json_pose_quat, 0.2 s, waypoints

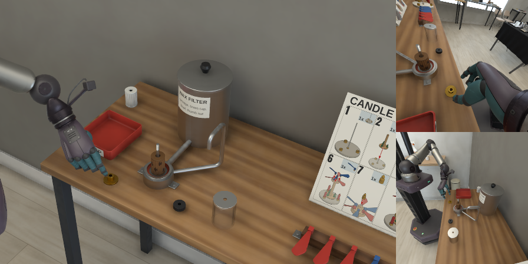R 409 44 72, 40 -4 -92, -9 -100 0, 33, tips 15 15 126, 16 82 127, 6 44 87, -10 41 66, -21 39 59. Base. Camera 97 -1059 1133, 37 67 -64, 89 -45 3
{"arm": {"position": [0.409, 0.044, 0.072], "rotation": [0.010, 0.978, -0.042, 0.205], "gripper": 0.033, "thumb": [0.015, 0.015, 0.126], "index": [0.016, 0.082, 0.127], "middle": [0.006, 0.044, 0.087], "ring": [-0.010, 0.041, 0.066], "little": [-0.021, 0.039, 0.059]}, "base": [0.000, 0.000, 0.000]}

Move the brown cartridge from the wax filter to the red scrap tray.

{"arm": {"gripper": 0.092, "thumb": [0.015, -0.012, 0.123], "index": [0.022, 0.104, 0.125], "middle": [0.005, 0.098, 0.126], "ring": [-0.010, 0.040, 0.065]}}
